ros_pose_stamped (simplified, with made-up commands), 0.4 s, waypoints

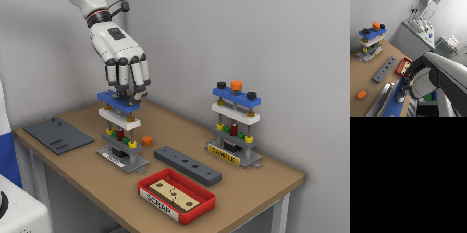R 544 47 219, -1 1 -100, -9 -100 -1, 28, tips 21 42 177, 34 91 178, 9 91 178, -14 57 94, -30 55 85. Base. Camera -166 -754 651, 67 61 -42, 66 -75 -1
pose: {position: {x: 0.5443, y: 0.0472, z: 0.2185}, orientation: {x: -0.999, y: 0.045, z: 0.004, w: 0.003}}
gripper: {position: 0.0281}
thumb: {thumb_x: 0.0212, thumb_y: 0.0418, thumb_z: 0.1768}
index: {index_x: 0.0337, index_y: 0.0909, index_z: 0.1777}
middle: {middle_x: 0.0086, middle_y: 0.0915, middle_z: 0.1777}
ring: {ring_x: -0.0141, ring_y: 0.0568, ring_z: 0.0941}
little: {little_x: -0.0301, little_y: 0.0554, little_z: 0.0849}
base: {forward: 0.0000, left: 0.0000, turn_left: 0.000}

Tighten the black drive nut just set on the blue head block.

pose: {position: {x: 0.5415, y: 0.0466, z: 0.2194}, orientation: {x: -0.929, y: -0.371, z: 0.001, w: 0.000}}
gripper: {position: 0.0275}
thumb: {thumb_x: 0.0207, thumb_y: 0.0431, thumb_z: 0.1758}
index: {index_x: 0.0346, index_y: 0.0901, index_z: 0.1777}
middle: {middle_x: 0.0086, middle_y: 0.0909, middle_z: 0.1777}
ring: {ring_x: -0.0142, ring_y: 0.0568, ring_z: 0.0942}
little: {little_x: -0.0297, little_y: 0.0554, little_z: 0.0850}
base: {forward: -0.0005, left: 0.0002, turn_left: 0.000}
